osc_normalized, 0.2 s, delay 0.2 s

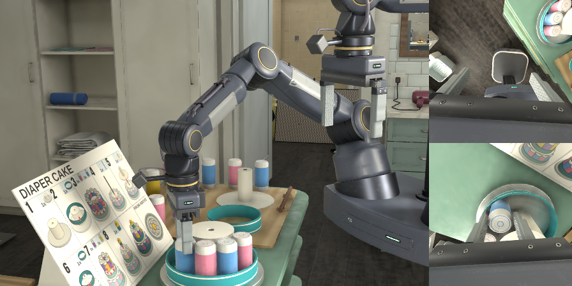R 618 -102 104, 0 0 -100, -26 -97 0, 47. L 416 162 375, 0 0 -100, 0 -100 0, 110. Base. Camera 1102 884 576, -48 -85 -23, -87 50 -2

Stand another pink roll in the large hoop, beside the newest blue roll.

[-0.067, -0.077, 0.136, 0.000, 0.002, -0.015, -0.07, 0.000, 0.000, 0.000, 0.000, 0.000, 0.000, -1.00, 0.000, 0.000, 0.000]
